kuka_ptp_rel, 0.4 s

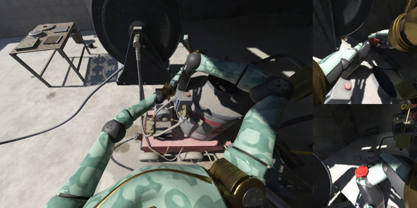R joints 130 42 51 89 51 73 -18, 571 -319 1056, 86 2 -50, 1 -100 0, 32, tips 11 18 104, 22 62 106, 4 64 106. L joints 82 -21 87 41 -2 3 -1, 472 -282 987, -12 -99 -7, -99 11 8, 27, tips 47 -87 62, 23 -121 81, 4 -132 82. Torso joints 610. Head -14 54. Camera 129 -19 1340, 56 -14 -82, -25 -97 0

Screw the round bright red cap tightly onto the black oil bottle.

R: PTP_REL {A1 -0.13, A2 -0.57, A3 -0.03, A4 -0.41, A5 0.19, A6 0.49, A7 0.04}
R: GRIP(17.1)
R: SET_thumb({thumb_x 1.3, thumb_y -0.4, thumb_z -0.5})
L: PTP_REL {A1 -0.01, A2 0.14, A3 0.06, A4 0.22, A5 -0.03, A6 0.08, A7 -0.02}
L: GRIP(11.5)
L: SET_middle({middle_x -0.3, middle_y 2.3, middle_z 2.1})
